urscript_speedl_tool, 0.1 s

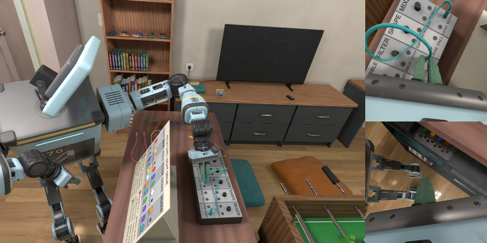R -377 720 612, 33 85 41, 78 1 -63, 0. L 138 692 633, 16 86 -48, -95 0 -31, 8. Base. Camera 781, 4 55 83, 100 -7 0

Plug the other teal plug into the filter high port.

speedl(in_tool([0.000, 0.000, 0.000, 0.00, 0.00, 0.00]), a=5) # right
rq_move(254) # right
speedl(in_tool([-0.014, 0.004, 0.003, 0.00, 0.04, 0.00]), a=5) # left
rq_move(255) # left
set_base([0.000, 0.000, 0.00])
